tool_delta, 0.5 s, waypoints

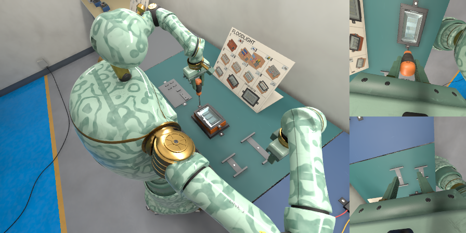R 246 624 238, 0 100 1, -86 0 -52, 48. L 4 626 619, 1 100 0, -88 1 -48, 33. Base. Camera 855, -14 81 57, 98 18 0

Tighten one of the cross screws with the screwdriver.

R500500500 L499503502500500591490 B500499501
